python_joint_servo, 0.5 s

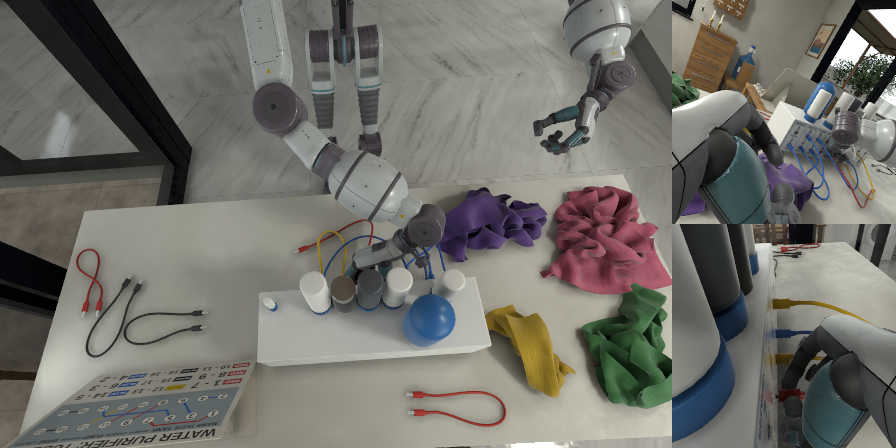R joints 69 1 -82 53 22 -104 172, 806 -2 33, 53 -14 -84, -29 -96 -3, 0, tips 18 50 132, 29 77 136, 9 56 78. L joints -24 63 18 97 -29 48 146, 476 483 190, 8 -90 -43, -98 0 -19, 12, tips 24 -35 133, 26 -81 135, 8 -54 93. Torso joints 553. Base. Camera 1049 -54 970, -43 -2 -90, 6 100 -5
right.servo_j([1.212, 0.012, -1.433, 0.930, 0.389, -1.821, 3.000])
right.gripper.move(0.000)
right.move_thumb(0.018, 0.050, 0.132)
right.move_index(0.029, 0.077, 0.136)
right.move_middle(0.009, 0.056, 0.078)
left.servo_j([-0.425, 1.108, 0.314, 1.690, -0.503, 0.834, 2.550])
left.gripper.move(0.012)
left.move_thumb(0.024, -0.035, 0.133)
left.move_index(0.026, -0.081, 0.135)
left.move_middle(0.008, -0.054, 0.093)
torso.move(0.553)
base.move(0.000, 0.000, 0.000)

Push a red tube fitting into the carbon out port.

right.servo_j([1.210, 0.035, -1.437, 0.957, 0.374, -1.797, 2.967])
right.move_thumb(0.027, 0.069, 0.121)
right.move_index(0.031, 0.057, 0.124)
left.servo_j([-0.424, 1.109, 0.312, 1.690, -0.504, 0.832, 2.551])
